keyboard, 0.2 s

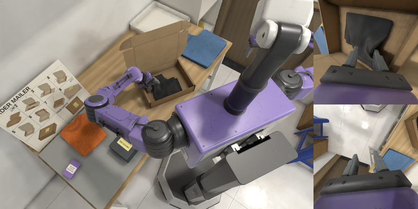R 484 819 709, 0 100 0, -100 0 5, 45. L -27 1045 674, 53 82 24, -75 58 -33, 45. Base. Camera 1867, -1 89 46, 100 1 0

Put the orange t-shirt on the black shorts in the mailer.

L> a4 r7 s2 k3 j6
